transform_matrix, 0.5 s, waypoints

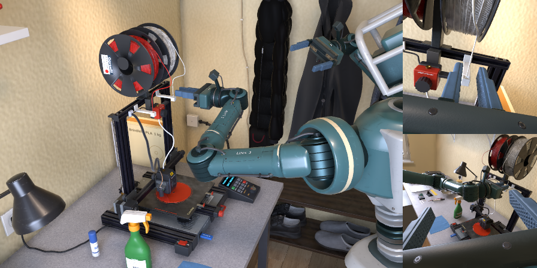R 498 -17 1333, -14 99 -7, 92 16 37, 110. L 625 384 1234, 71 71 1, 71 -71 -1, 22. Camera -634 774 1733, 84 -31 -45, -36 -93 -3
right matrix: -0.373 0.917 -0.142 0.498 0.009 0.157 0.988 -0.017 0.928 0.368 -0.067 1.333; gripper: 0.110
left matrix: 0.001 0.705 0.709 0.625 -0.009 -0.709 0.705 0.384 1.000 -0.007 0.005 1.234; gripper: 0.022

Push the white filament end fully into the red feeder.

right matrix: -0.374 0.916 -0.142 0.498 0.009 0.157 0.988 -0.017 0.927 0.368 -0.067 1.333
left matrix: 0.001 0.705 0.709 0.645 -0.009 -0.709 0.705 0.405 1.000 -0.007 0.005 1.232
